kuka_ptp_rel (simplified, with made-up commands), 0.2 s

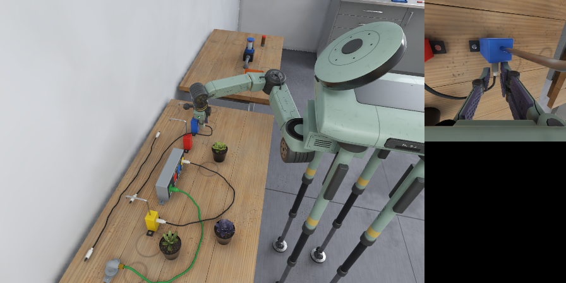R joints 74 105 -85 109 -91 101 35, 669 -220 69, 0 -34 -94, -1 -94 34, 20. Torso joints 619. Base. Camera 395 865 975, 15 -72 -68, -97 -22 2

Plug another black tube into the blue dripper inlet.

PTP_REL {A1 -0.21, A2 1.67, A3 3.00, A4 -0.20, A5 2.62, A6 1.76, A7 -0.90}
GRIP(27.7)
SET_torso({t1 -1.1})
